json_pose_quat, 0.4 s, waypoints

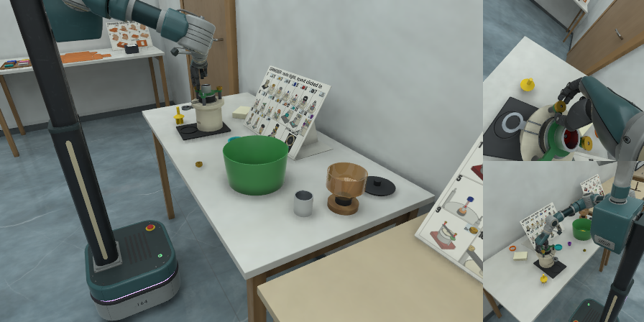R 458 109 939, -1 -1 -100, 18 98 -1, 27, tips 15 26 124, 24 68 125, 6 68 125, -10 40 66, -21 39 60. Base. Camera 29 -1288 1333, 36 80 -48, 90 -43 -4
{"arm": {"position": [0.458, 0.109, 0.939], "rotation": [0.002, -0.091, -0.996, 0.007], "gripper": 0.027, "thumb": [0.015, 0.026, 0.124], "index": [0.024, 0.068, 0.125], "middle": [0.006, 0.068, 0.125], "ring": [-0.010, 0.040, 0.066], "little": [-0.021, 0.039, 0.060]}, "base": [0.000, 0.000, 0.000]}

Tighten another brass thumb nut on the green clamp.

{"arm": {"position": [0.458, 0.108, 0.934], "rotation": [0.001, -0.101, -0.995, 0.007], "gripper": 0.003, "thumb": [0.017, 0.050, 0.117], "index": [0.022, 0.056, 0.122], "middle": [0.006, 0.057, 0.121], "ring": [-0.010, 0.040, 0.063], "little": [-0.021, 0.039, 0.056]}}
